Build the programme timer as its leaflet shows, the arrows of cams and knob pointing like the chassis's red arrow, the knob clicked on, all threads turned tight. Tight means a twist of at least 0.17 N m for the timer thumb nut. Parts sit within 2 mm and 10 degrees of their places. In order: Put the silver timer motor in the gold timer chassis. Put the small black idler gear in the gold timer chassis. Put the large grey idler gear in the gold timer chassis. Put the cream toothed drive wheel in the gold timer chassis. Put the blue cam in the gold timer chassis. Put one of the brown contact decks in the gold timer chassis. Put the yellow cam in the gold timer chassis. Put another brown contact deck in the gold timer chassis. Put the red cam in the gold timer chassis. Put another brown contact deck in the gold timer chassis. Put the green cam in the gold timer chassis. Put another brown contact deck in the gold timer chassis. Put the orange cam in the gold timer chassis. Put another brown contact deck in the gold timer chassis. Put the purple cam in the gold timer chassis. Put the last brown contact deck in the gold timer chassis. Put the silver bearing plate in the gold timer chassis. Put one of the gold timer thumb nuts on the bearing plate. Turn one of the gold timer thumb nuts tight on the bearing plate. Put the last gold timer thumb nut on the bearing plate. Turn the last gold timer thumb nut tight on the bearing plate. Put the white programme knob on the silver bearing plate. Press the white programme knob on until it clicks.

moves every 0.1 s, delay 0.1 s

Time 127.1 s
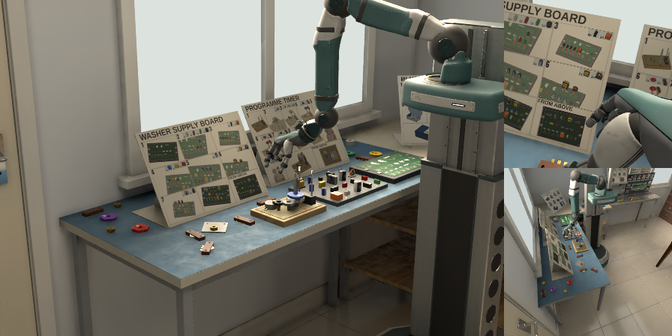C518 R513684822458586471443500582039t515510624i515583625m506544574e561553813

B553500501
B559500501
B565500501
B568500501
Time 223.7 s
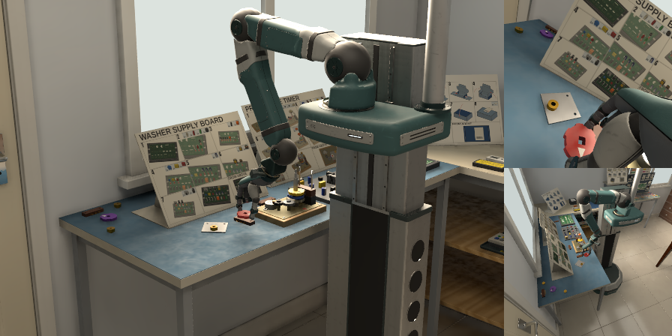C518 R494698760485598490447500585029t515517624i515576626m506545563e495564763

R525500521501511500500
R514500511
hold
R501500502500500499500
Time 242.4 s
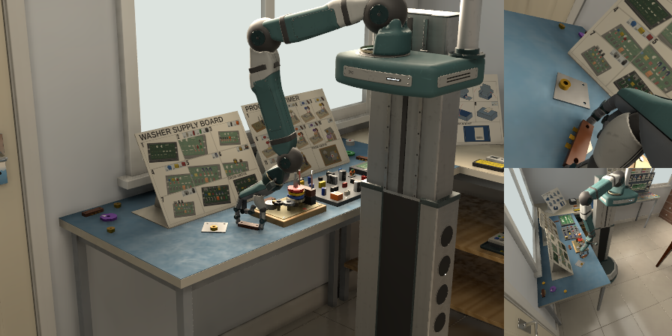C518 R494709765495600493414500552044t516507624i515588625m506544572e506571765

R499500497513479495500
R499500497514479496500
R500500497514479497500
R501501497515479498500
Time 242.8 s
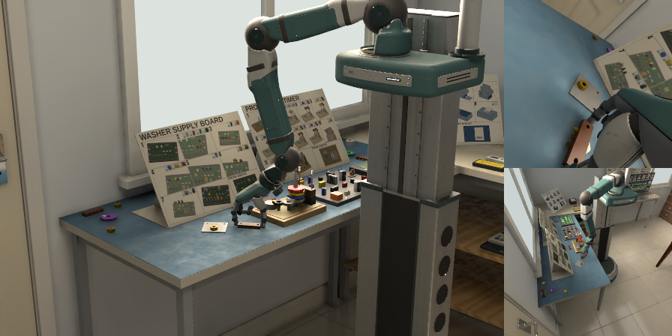C518 R494709765503599513402500522044t516507624i515588625m506544571e504570763

R501501496516479499500
R501501496516480500500
R501501497517481502500
R502502497517482503500
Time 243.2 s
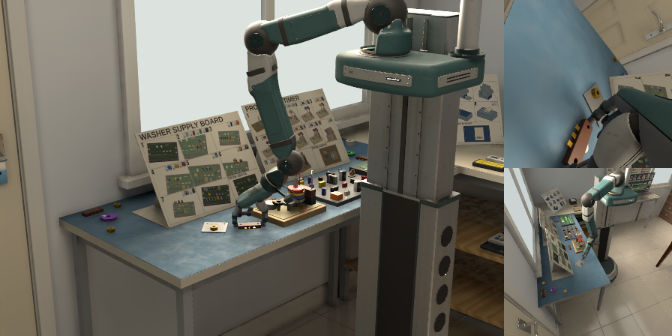C518 R494709764497594535400500491044t516507624i515588625m506544571e504573760

R503502497518483504500
R503502497518484506500
R502502498516487506500
R502502499513491505500
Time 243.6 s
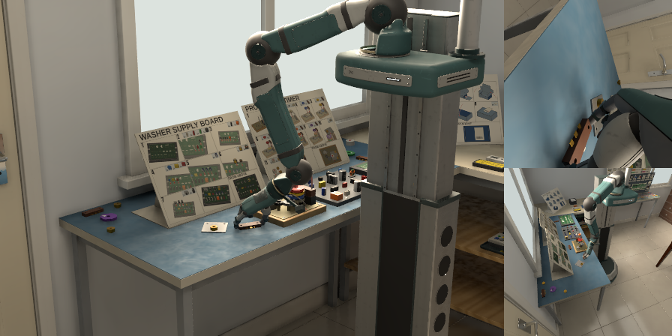C518 R495709764480581555406500466044t515507624i515588625m506544571e505581756

R501501499508494504500
hold
hold
hold
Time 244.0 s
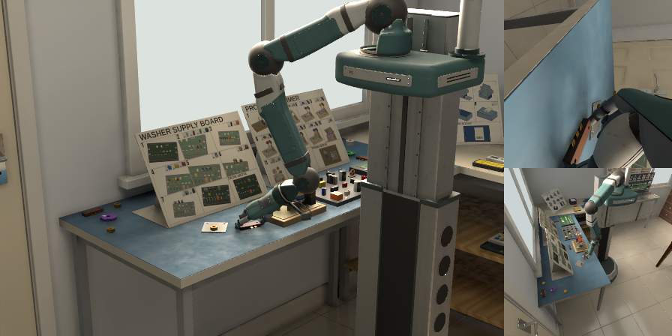C518 R495710764470572563409500457044t515507624i515588625m506544571e507586755

Rt499501500i500499500
Rt501500500i500501500
Rt500498500i500502500
Rt500495500i500504500
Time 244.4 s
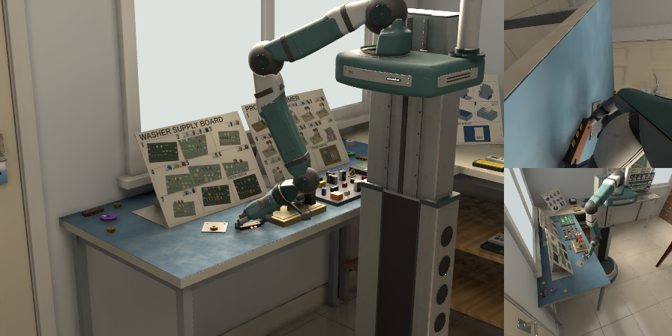C518 R495710764470572563409500458044t515507624i515588625m506544571e507586755

Rt500492500i500507500m500500501
Ri500505500m500500502
Rt500496500
hold
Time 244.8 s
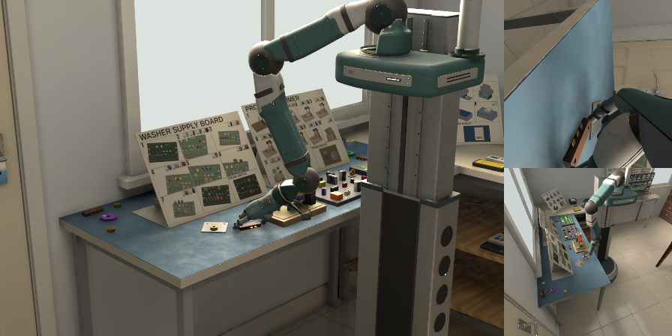C518 R495710764471572563409500458055t515499624i515595625m506544573e507586755

R500494500499501499500m500500501
R499484501496503498500
R498481502490508496500
R498487502482514494500
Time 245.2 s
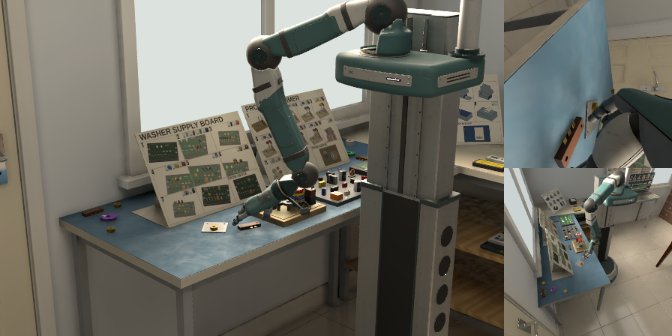C518 R495706764474575561408500460056t515499624i515595625m506544574e505582755

R497493503477520493500
R497496504476523494500
R498496504477525496500
R499497504478526499500
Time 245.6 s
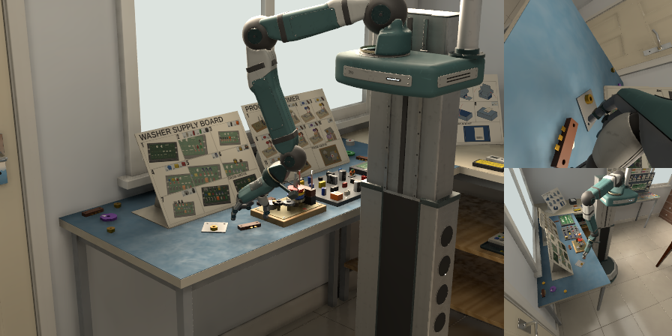C518 R494703764498594533400500494056t515499624i515595625m506544574e503567760

R499498504479528501500
R499498504480529503500
R500498504481529505500
R501499504482529507500
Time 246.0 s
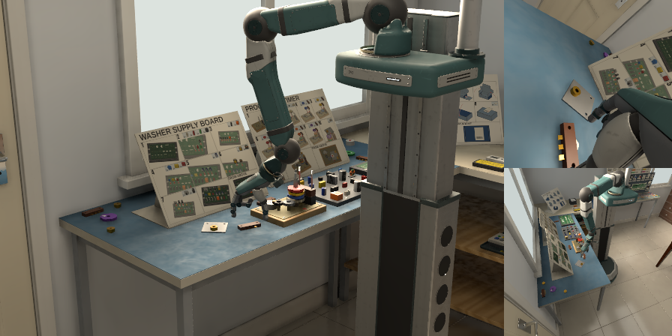C518 R494703765502600507405500530056t515499624i515595625m506544574e503564763

R502499503483528509500
R503499503484528511500
R503500502484528514500
R504500502485527516500
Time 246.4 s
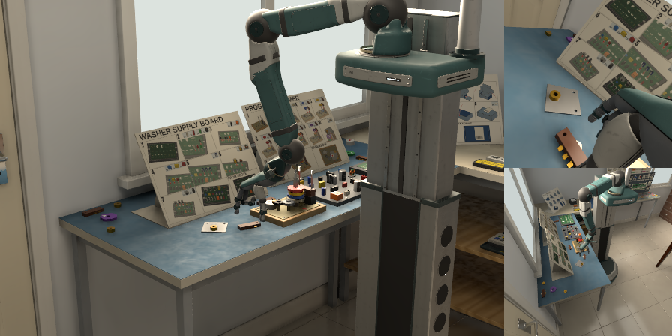C518 R494702765485598484425500566056t515499624i515595625m506544574e505566767

R504500502486525518500
R505501501487522519500
R505501500489518518500
R504501500492512514500
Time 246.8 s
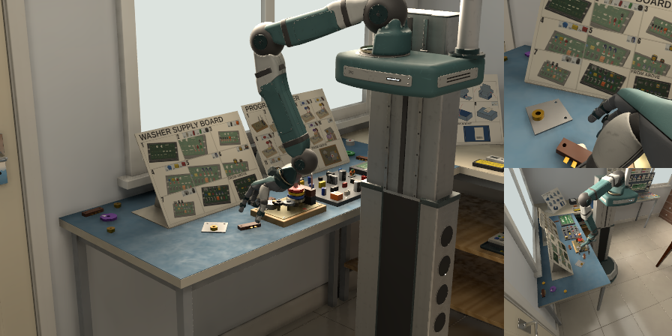C518 R495702765454585475452500588056t515499624i515595625m506544574e508574768

R502501500496507509500
hold
hold
R495501498499501504500t500506500i500495500
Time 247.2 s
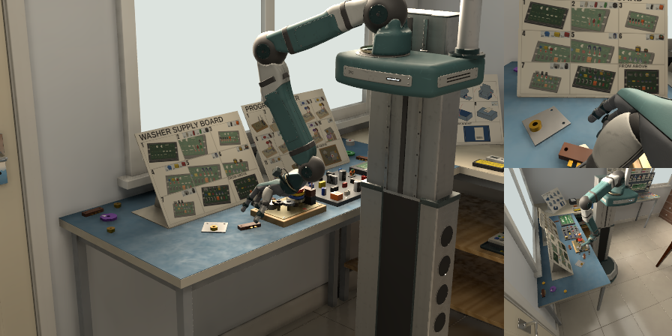C518 R495702765442578475461500592056t515499624i515595625m506544574e510581768

R490504495497502508500t500512500i500489500
R487510494496502509500t500512500i500489500
R488515494497502509500t500511500i500489500
R493517497498501506500t500511500i500489500
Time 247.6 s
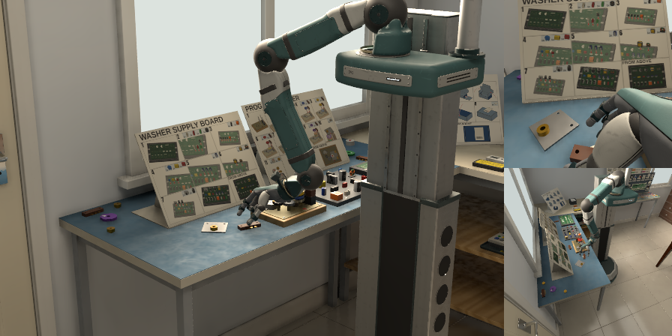C518 R490704763434570474463500593039t515510624i515584626m506544574e510585765

R498516499t500505500i500493500
R499510500t500501500i500499500m500500499
Rt500501500i500496500m500500501
Rt500503500
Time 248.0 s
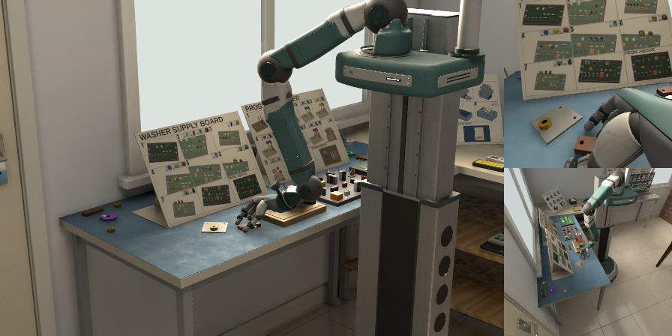C518 R489710763431567473463500593030t515516625i515577626m506544574e513593762

Rt500504500m500500501
Rt500502500i500497500m500500499
Rt500504500i500494500m499500500
Rt500505500i500494500
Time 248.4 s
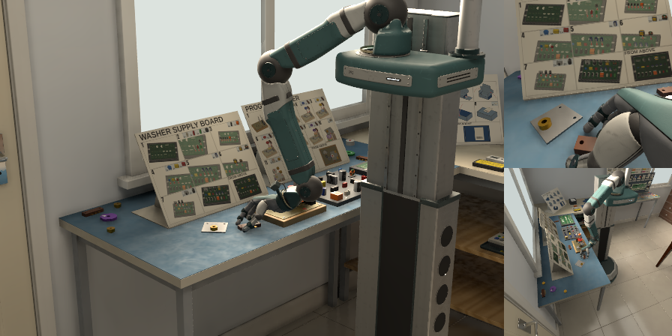C518 R489710763431568473463500593023t515519625i515571626m506544574e513593762

Ri500494500
Rt500505500i500494500
Rt499505500i500494500
Rt499505500i500493500m501500500
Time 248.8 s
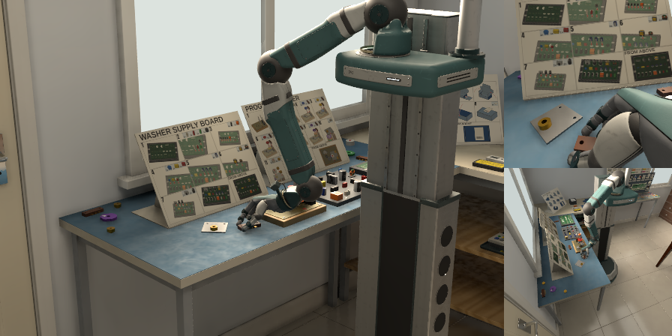C518 R489710763431568473463500593015t516524625i515565626m506543574e513593762

Rt500505500i501493500
Rt500501499i500497499
Rt500503499i500497499m500500499
R500500500500500499500m500500498
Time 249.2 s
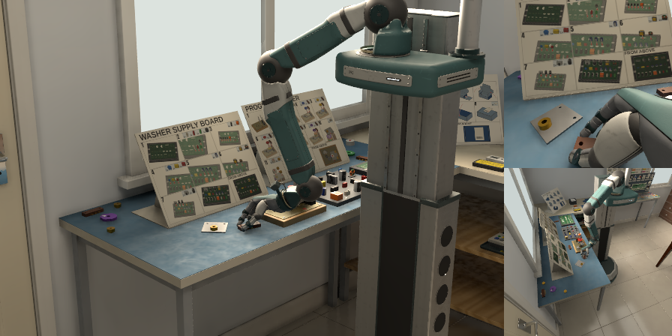C518 R489710763431568473463500593011t515526625i515561626m507544574e513593762

R500499499502497494500
R500498498505493488500m500500498
R499498498508489484500
R498498497509486483500
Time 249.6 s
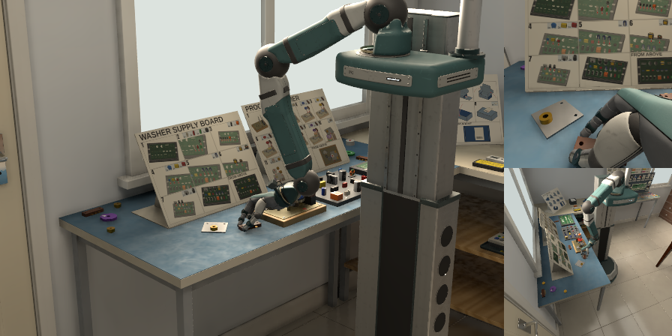C518 R490709762442576472457500590011t515527624i515561626m507544572e511589763

R499498496510484483500
R499498496511483483500
R499498496511482485500
R500499495511481487500
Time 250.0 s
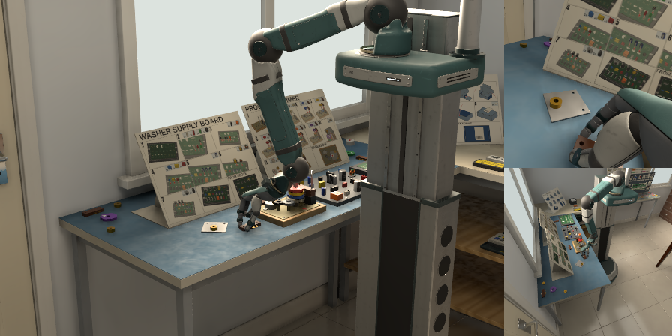C518 R490709761469592475437500578011t515527624i515561626m507544572e507578763

R500499495512480488500
R501499495512479489500
R502499495513479491500
R502499495513479493500
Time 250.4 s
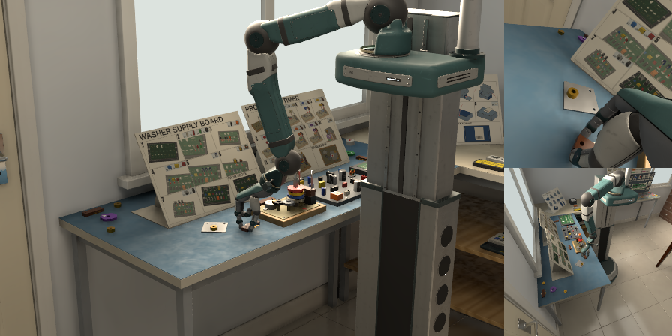C518 R491709760491599486417500556010t515527624i515561626m507544572e504572761

R502500496513478494500
R503500496514478494500
R504500496514478496500
R505500496514479497500
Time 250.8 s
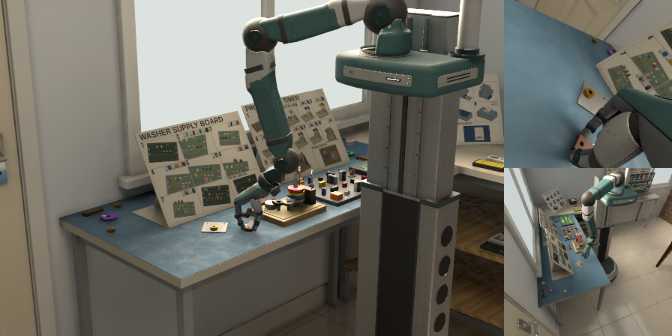C518 R493709759502600505404500526010t515527624i515561626m507544572e503570759

R505500496515479498500
R505501497515479499500
R506501497516480500500
R506501497516480501500
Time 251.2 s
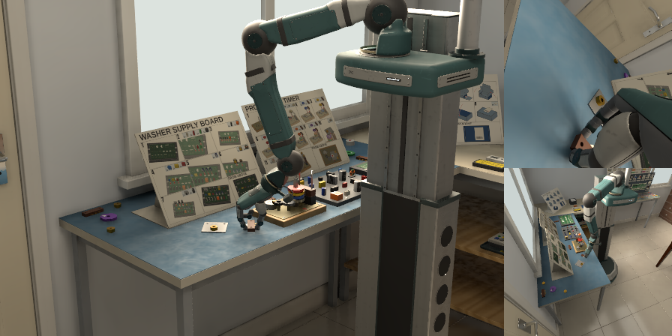C518 R495709758499596527400500495011t515527624i515561626m507544572e502572756

R506501498517481503500
R506502499517483504500
R504501499514487504500
R503501499510491504500
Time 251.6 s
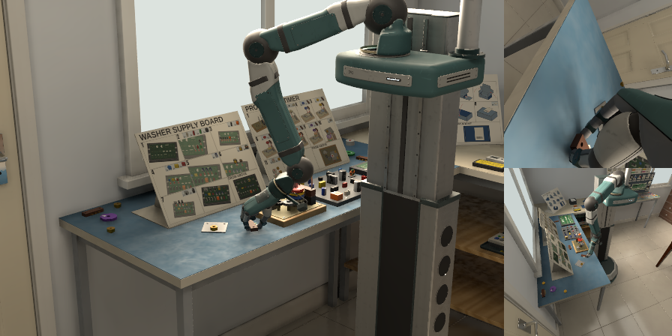C518 R497709758484586549405500468010t515527624i515561626m507544572e503579753

R502501500506495502500
hold
hold
hold
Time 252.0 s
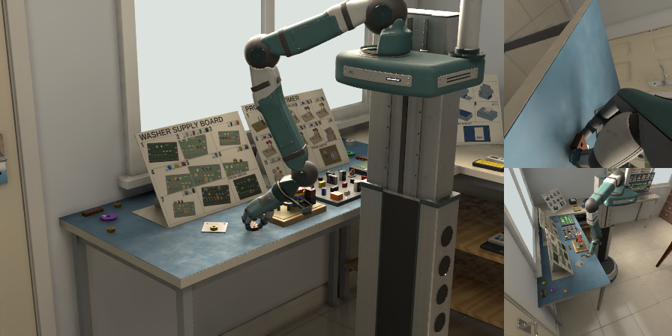C518 R497709759480582553407501463010t515527624i515561626m507544572e504581753

Rt500501500i500498500
Rt500499500i500499500
Rt500498500i500502500
Rt500496500i499505500
Rt500490500i499515499m500500501
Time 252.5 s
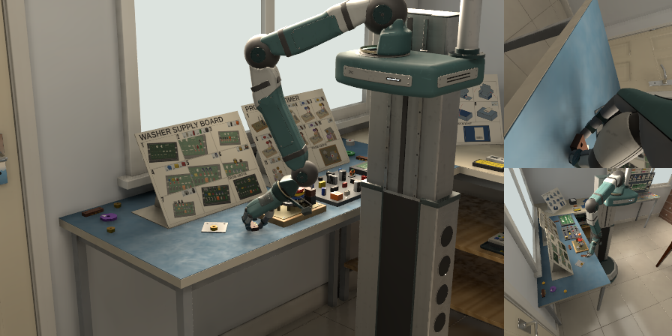C518 R497709759480583553407501463012t515525625i515561626m507544572e504581753

Rt500492500i500513499m500500502
Rt500497500i500508499
Rt500501500
hold
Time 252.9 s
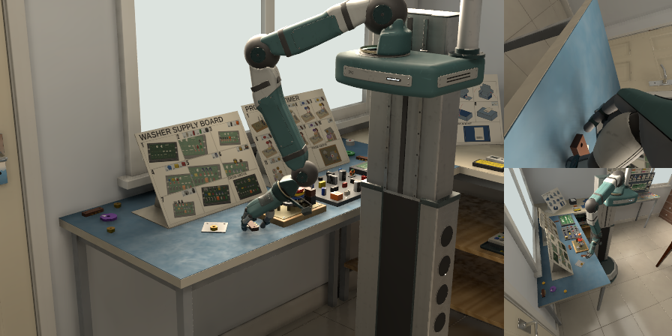C518 R497709759480583553407501464026t515518625i515574625m507544573e504581753

hold
R500494500499501500500
R499484501496504499500
R497481503491509497500i500499500m500500501
R496488505484517496500
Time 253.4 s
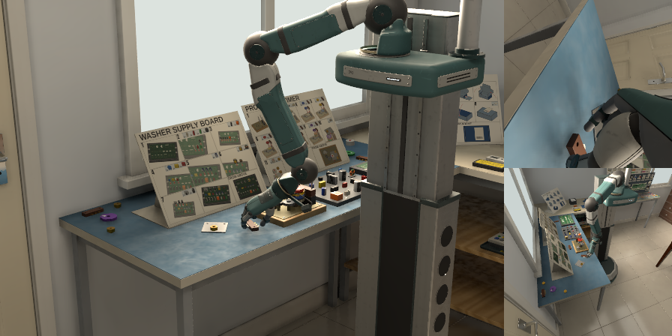C518 R497705759483585550405500467025t515519625i515574625m507544574e502574754

R496494507480523496500
R496496508478526497500
R497497507479527499500
R498498507480528501500
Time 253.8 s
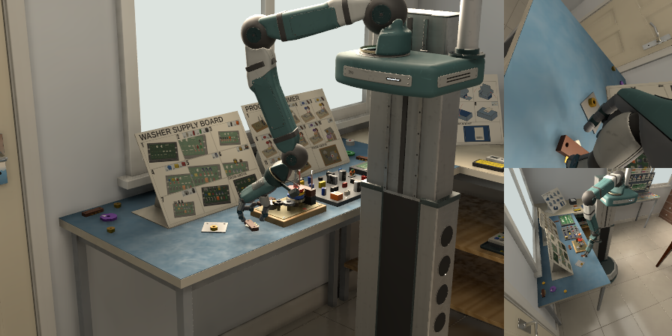C518 R496703760498596529400500496024t515519625i515574625m507544574e502567758

R498498507481529503500
R499498507482529505500
R500498507483529508500
R500499507483529510500
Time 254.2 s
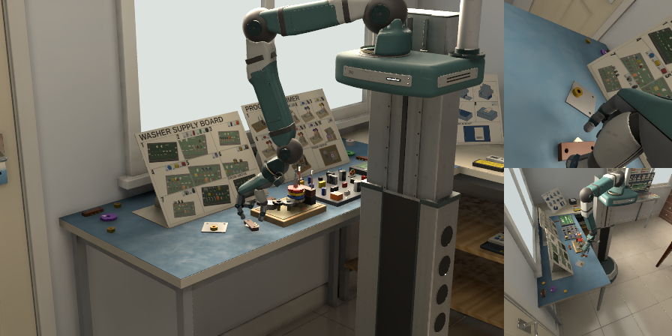C518 R496703762501600500407500537024t515519625i515574625m507544574e503564763

R501500506484528512500
R502500506484528514500
R503500506485526515500
R503500505487523517500
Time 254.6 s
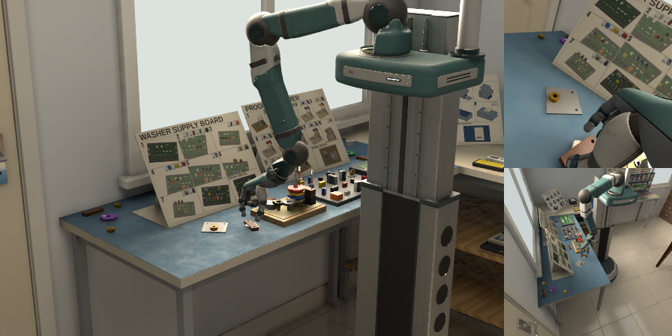C518 R495702764479596480430500572024t515519625i515574625m507544574e505568767

R502500504490519516500
R502501503492513512500
R501501502495508508500
hold
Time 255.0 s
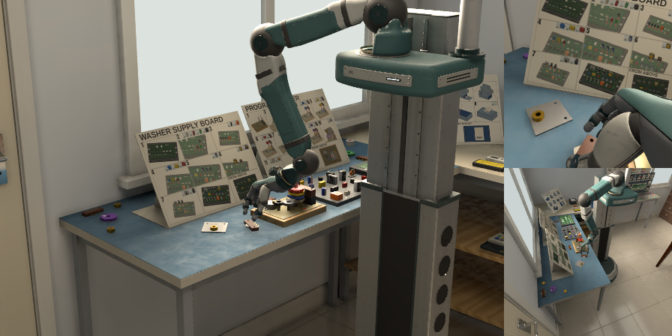C518 R495702765453585475453500588024t515519625i515574625m507544574e508576768

hold
hold
Rt500494500i500506500
Rt500483500i500518500
Rt500481500i500520500
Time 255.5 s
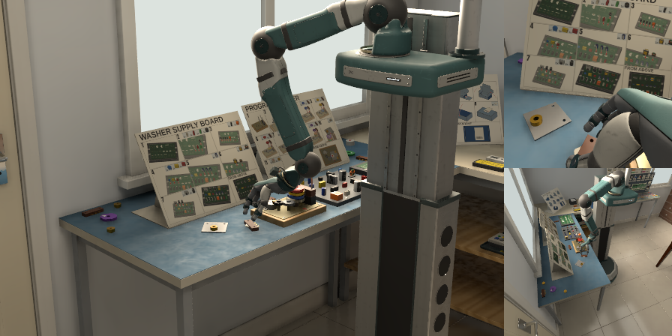C518 R495702765450583475456500590029t515517625i515577625m507544574e509577768

hold
hold
hold
hold
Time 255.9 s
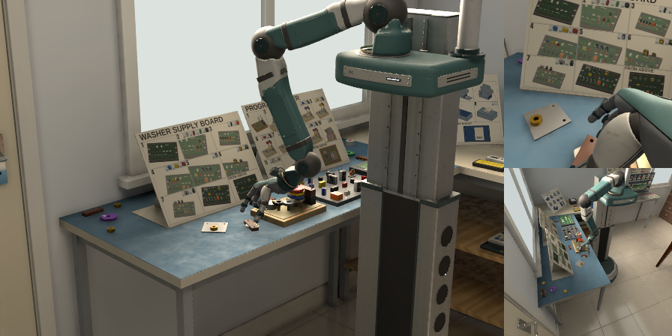C518 R495702765450583475456500590054t515500625i515594625m507544574e509577768

R502501501499503503500
R504503502498505506500
R505509503497506507500
R505515503497506507500
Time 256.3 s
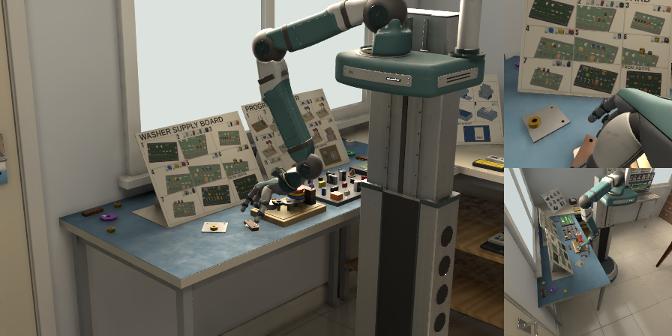C518 R496703766444580476460500592055t515499625i515594625m507544574e511582768

R503518502
R502516501
R501510501500500500500
hold
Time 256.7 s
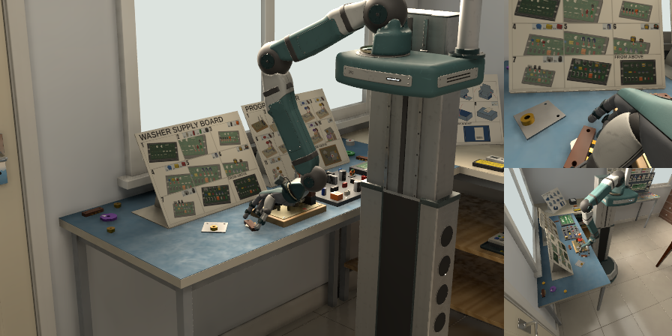C518 R496709766439576477464500593055t515499625i515594625m507544574e513588768

hold
hold
Rt500504500i500495500
hold
Rt500504500i500495500
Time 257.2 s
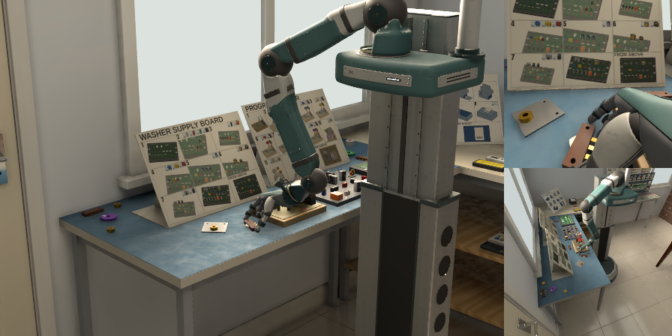C518 R496710767439576477464500593052t515501625i515592625m507544574e514589768

Rt500504500i500495500
Rt500504500i500494500
Rt500504500i500495500
Rt500499500i500499500
Rt500501500i500498500m500500499
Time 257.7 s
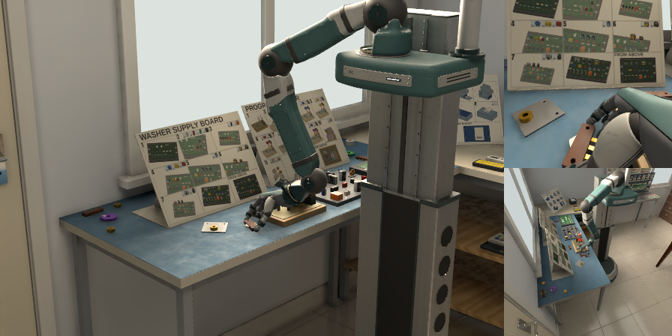C518 R496710767439576477464500593045t515505625i515586625m507544574e514589768

R500499500501498497500t500502500m500500498
R499498500503495493500m500500497
R497498500505491488500
R496498500507487485500
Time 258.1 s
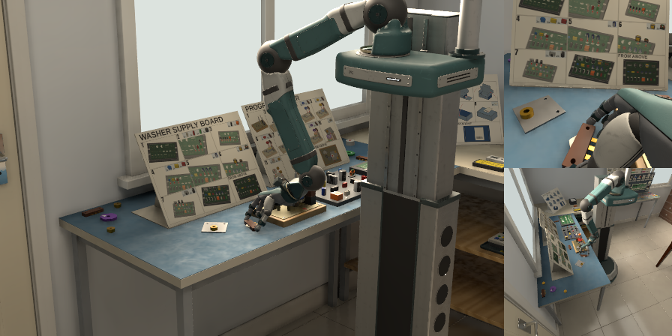C518 R497709767446581477460499591045t515505624i515586625m507544572e513587768

R496498499509484484500
R497498499510483485500
R498499499509484487500
R498499499507487491500
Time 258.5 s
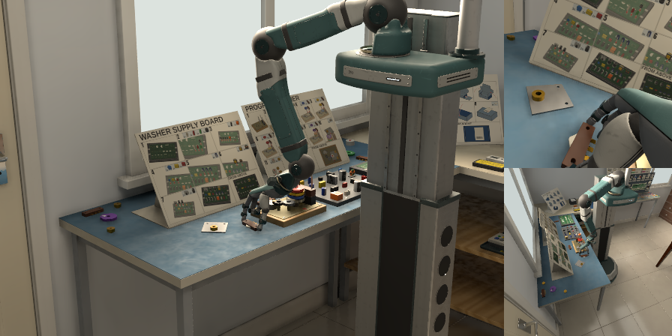C518 R496709767471593479440499580045t515505624i515586625m507544571e509578769

R498499499504492494500
hold
hold
hold
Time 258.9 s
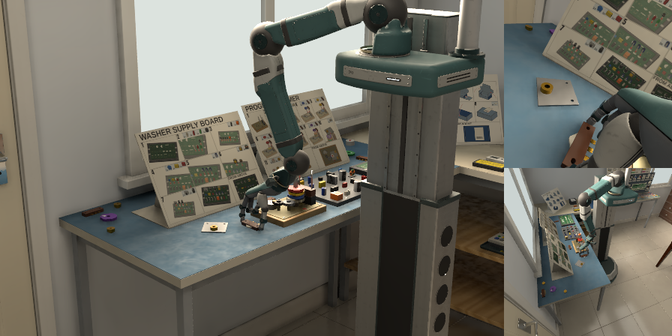C518 R496709766480596481432500573045t515505624i515586625m507544571e508574768

Rt500501500
Ri500499500
Rt500499500i500501500
Rt500497500i500504500
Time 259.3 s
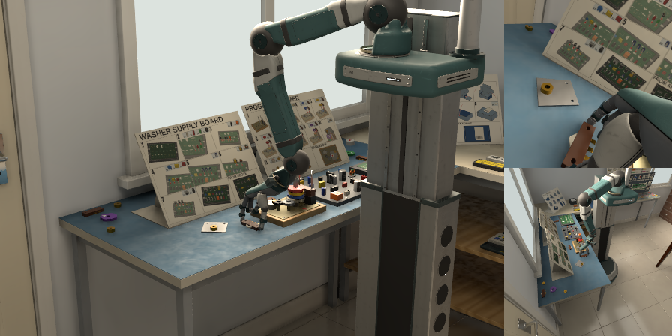C518 R496709766480596481432500573045t515505624i515586625m507544571e508574768

Rt500495500i500505500
Rt500496500i500506500
Rt500499500i500503500m500500501
Rm500500502
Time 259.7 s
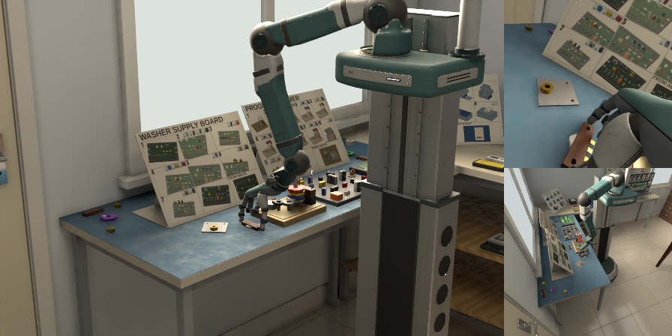C518 R496709766480596481432500573052t515501625i515592625m507544571e508574768

hold
Rm500500502
R500501500
hold
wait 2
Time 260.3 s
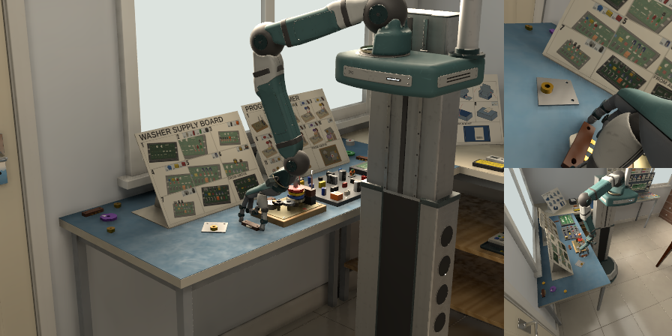C518 R496709766480596481432500573051t515502625i515592625m507544574e508575768

Rt500504500i500494500
hold
Rt500504500i500494500
Rt500504500i500494500
Rt500504500
Rt500503500
Rt500507500i501493500m500500497
